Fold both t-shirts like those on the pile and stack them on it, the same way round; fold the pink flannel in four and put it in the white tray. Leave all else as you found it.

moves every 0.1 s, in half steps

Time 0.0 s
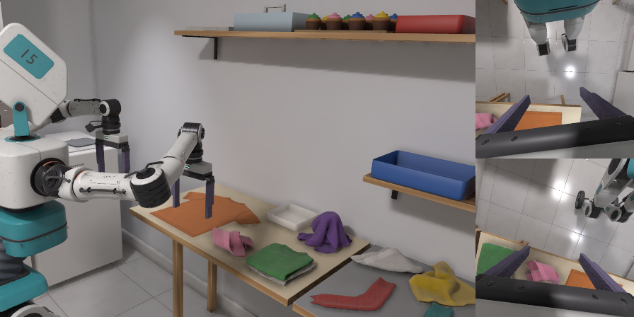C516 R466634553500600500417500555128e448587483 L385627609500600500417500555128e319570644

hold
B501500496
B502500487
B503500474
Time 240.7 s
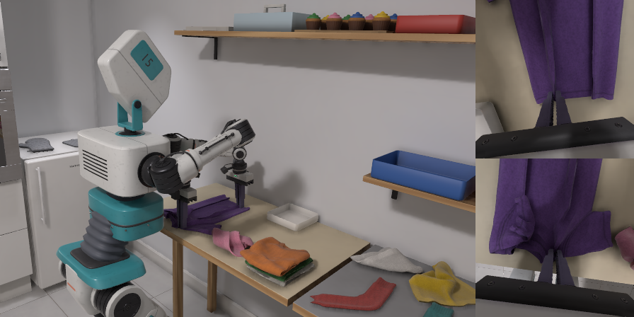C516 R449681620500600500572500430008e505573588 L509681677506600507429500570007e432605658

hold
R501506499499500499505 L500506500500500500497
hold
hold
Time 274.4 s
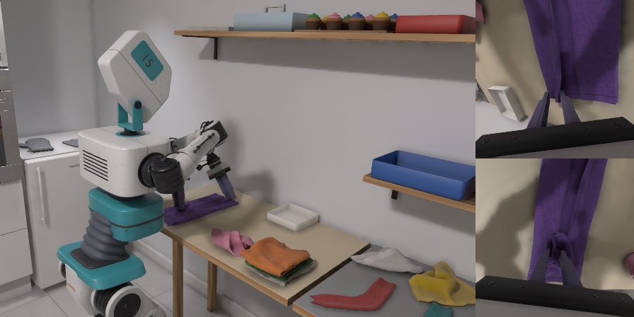C516 R442675654511599489571484431028e480580609 L499677688546585475444550566027e394613694

R499502504504500504500 L497500503506498509500
R496502507506500506500 L494500506507498513500e517476495
R493504510507500507504 L493504507510498516504
R490504513508500509500 L490502510512498516500
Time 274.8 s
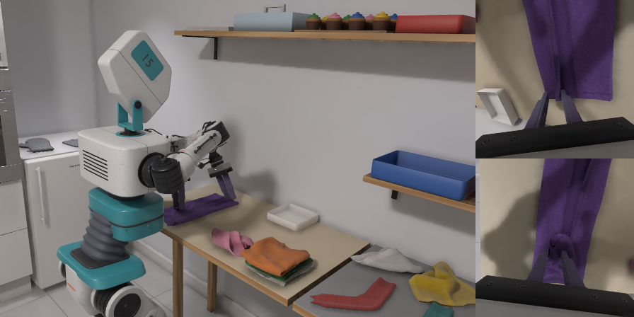C516 R441676655508599492571489431033e482580608 L499677688540589479440543568032e398609693

R488504517508500509500 L486504514512498516500
R486502520508500509500 L483504517512498516500
R486502520508500509500 L484504515510498516500
R483500520510500510500 L483502517510498513500
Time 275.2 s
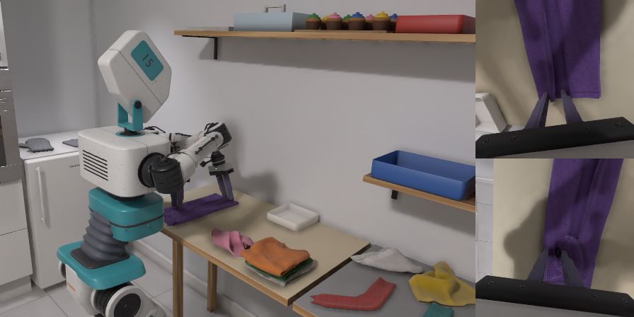C516 R438676659501600499572499430032e484581608 L495678692528595489434527570031e402606691

R481500521511500512503 L483500517507498510503
R480500522511500512500 L483500517506498509500
R480500522511500512500 L483500517507498510500
R484500518511500512500 L481498518507498510500
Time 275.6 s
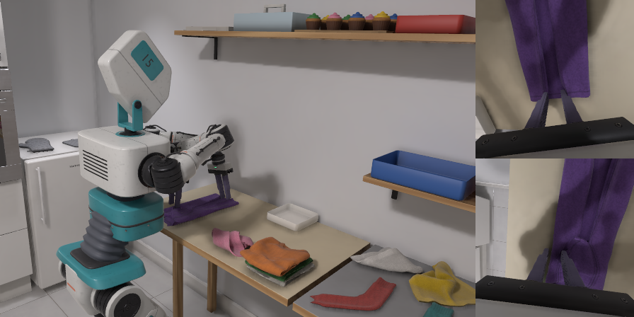C516 R434676664492599507571511431036e486583607 L491678696521598495431518570031e403604690

R488500511510502510500 L481498518507500507500
R494496503507508507500 L479494515504508504500
R499488496501512504500 L476488512504514501500
R503478489499516504500 L474478508503516500500
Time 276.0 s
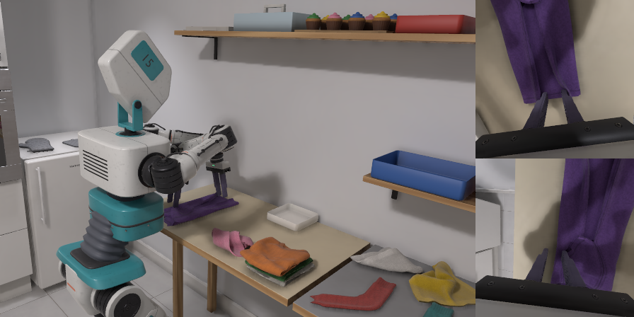C516 R432675665487598513567518428035e489582605 L486677699517598498434513574034e401602692

R505470479499518504500 L470470504503516500500
R506462472499516504500 L463460499503516500500e461472521
R509454466499516504500e512478486 L460454497503518500500e457468519
R513450459499516504500e525456462 L459448495501518499500
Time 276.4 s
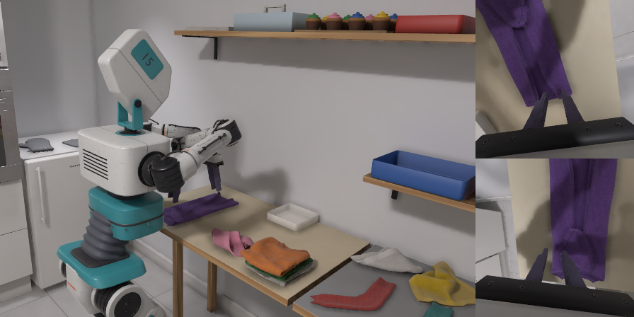C516 R433668660486598514557519420035e494576600 L480669699517598498443512581034e392597696

R516450456500516503500e525452457 L461452494501516501500
R512466472500510503500e516470471 L476466495
Re506494492
hold
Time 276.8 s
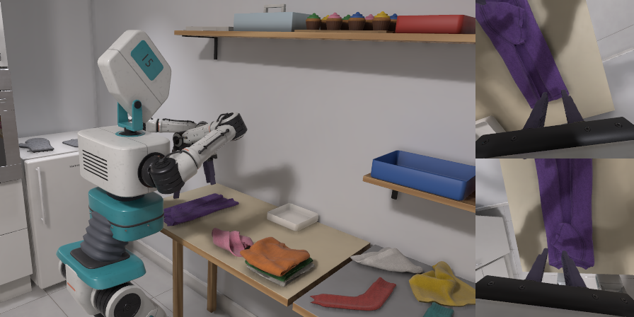C516 R436660653485598515549521415035e497569594 L473661698517599498450510586034e387593698

L500502500
R500500497500498500500 L496500499500502500503
R510500482503486497500 L482498498501512499500
R519502465506474494503 L466496499503522500500
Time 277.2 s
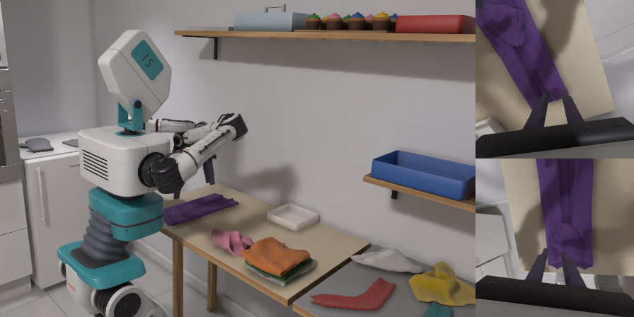C516 R436660652485598515551521417035e499569593 L473661698517599498452510587034e385593699

R522502457507470493500 L458494499503526500500
R521502458506470494500 L458496496503528500500
R519502462506470494500 L458498494503528500500
R519502465507468496500 L458498491501526501500
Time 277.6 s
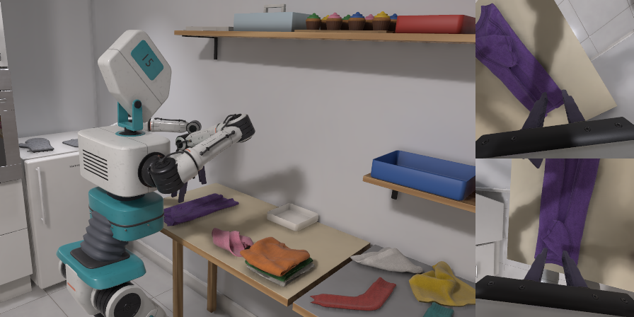C516 R441660642486598517571522434038e505569585 L462660697517599497473508596037e376594701

R518502466507468496500 L459498487501526501500
R513504468506470494500 L461500482504526501503
R509504472507470493500 L464500480504526501500
R507502476507470493500 L466500477501526501500
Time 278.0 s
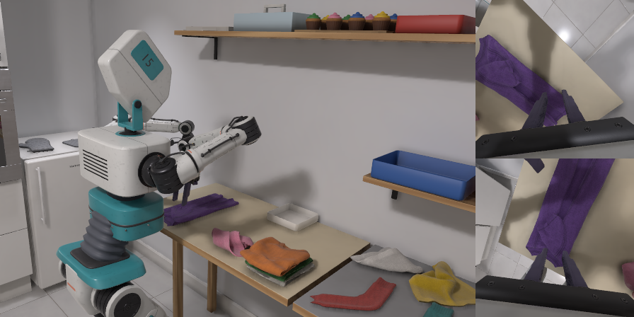C516 R444661635485597519586522454038e509569579 L454660694515599496493505600037e368594702

R507504479504470493500 L469500471501526501500e476494501
R505504482504470493500 L468500467503524503500e483492500
R502504482504470493500 L465500464501522504500e479498501
R500504483504472493500 L462502461500522503500e480498500
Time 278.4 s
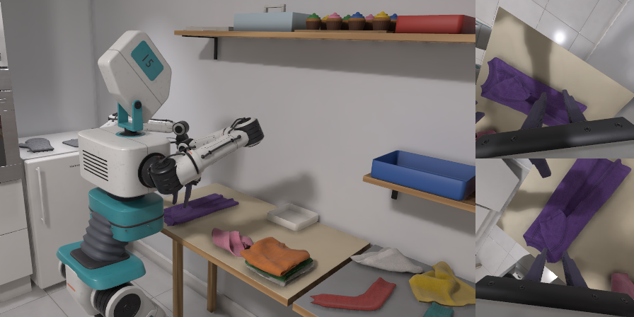C516 R445662632486597520594519473038e511570576 L447660688514599495509503599040e363593702

R502506484503472492500 L461504460500522503500
R502504484503472492500 L461506457501522504500
R500504486504470493500 L463504458501522504500
R499506487504470493500e501498499 L463504458500522503500
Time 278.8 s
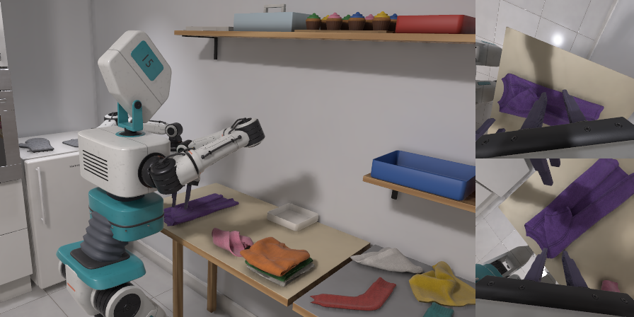C516 R445663628487597520599513499038e512570575 L438661678510599494528503596040e359593702

R499508487504472493500e497492500 L463504458500522503500
R499506490504472493500e497494500 L464506460503522503500
R499506493504470493500e499500501 L467506463503522503500
R497508494504470493500 L471506464500522503500
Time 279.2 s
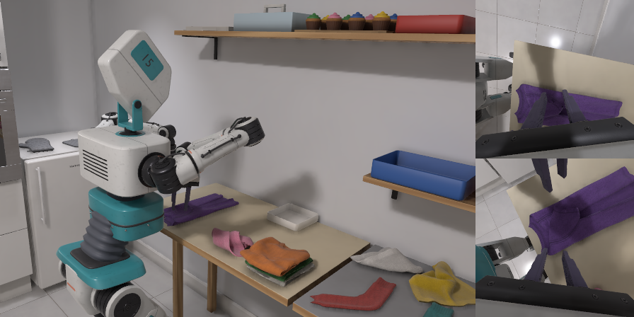C516 R445664625488597521597507521038e512569575 L430662669507600495544502590040e356593702

R496510493504472493500 L472508466503520503500
R496510496504474493500 L475510466504516501500
R496510499503474494500 L478512466503512503500
R496512499502474493500 L481514466504512504500
